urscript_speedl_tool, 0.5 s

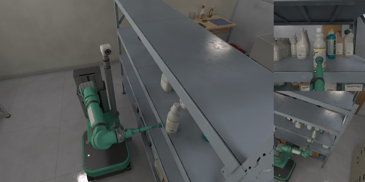R 118 702 505, 96 0 28, 28 -16 -95, 0. Camera 776, -1 67 74, 100 1 0

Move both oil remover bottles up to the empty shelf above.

speedl(in_tool([0.002, 0.001, 0.063, 0.00, 0.00, 0.00]), a=5)
rq_move(255)
